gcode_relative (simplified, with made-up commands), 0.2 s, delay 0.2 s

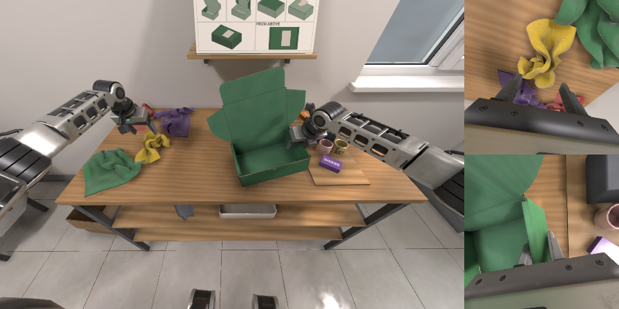R 599 -206 86, 40 11 -91, 25 -97 -1, 23. L 618 402 106, 31 2 -95, -8 100 0, 75. Base. Head 4 47. Camera 119 6 528, 68 5 -73, 7 -100 0

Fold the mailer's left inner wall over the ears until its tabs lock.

T1 G91 G1 X-34.1 Y-1.3 Z14.5 A3.1 B2.9 C-14.2 S35.9
